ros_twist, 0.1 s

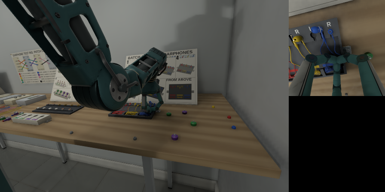R 331 355 9, 0 0 -100, 28 -96 0, 0, tips 0 -7 138, 7 4 137, -7 4 139. Base. Camera 195 -172 255, 20 93 -30, 97 -24 -10

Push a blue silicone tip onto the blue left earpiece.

twist: {linear: {x: -0.002, y: -0.001, z: 0.036}, angular: {x: 0.00, y: 0.00, z: 0.00}}
gripper: {position: 0.017}
thumb: {thumb_x: 0.000, thumb_y: -0.050, thumb_z: 0.002}
index: {index_x: 0.043, index_y: 0.027, index_z: 0.007}
middle: {middle_x: -0.050, middle_y: 0.030, middle_z: 0.003}
cmd_vel: {linear: {x: 0.000, y: 0.000}, angular: {z: 0.00}}
